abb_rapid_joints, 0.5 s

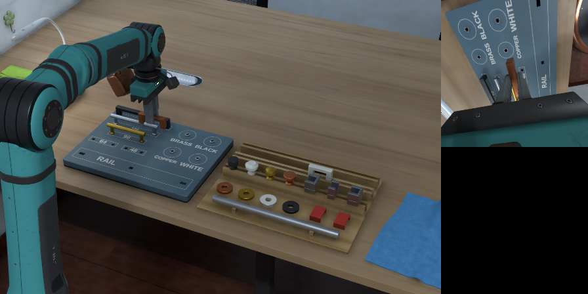R joints 2 4 103 -1 72 -82, 691 -19 884, 0 -1 -100, -99 17 0, 13. Camera -801 -661 1935, 78 24 -58, 28 -96 -2
MoveAbsJ [1.6,4.4,102.9,-0.6,72.5,-81.9], vmax, fine, tool0;
g_MoveTo 13.0;

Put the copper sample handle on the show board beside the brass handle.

MoveAbsJ [-10.4,6.1,101.9,-0.2,71.7,-70.1], vmax, fine, tool0;
g_MoveTo 0.0;
